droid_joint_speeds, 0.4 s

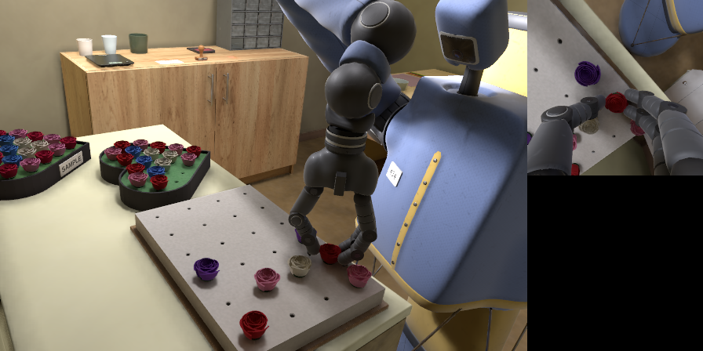R joints 135 2 -96 115 -63 39 58, 453 220 849, -2 2 -100, -89 46 2, 29, tips 0 -27 178, 15 25 179, -15 25 179. Torso joints 305. Base. Camera 750 730 1256, -28 -85 -44, -96 28 8

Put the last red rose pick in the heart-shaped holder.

[0.01, 0.00, 0.00, -0.01, 0.00, 0.01, -0.01, 0.91, 0.000, 0.014, -0.007, 0.000, -0.006, -0.005, 0.000, -0.007, -0.004, 0.000, 0.000, 0.000, 0.000]
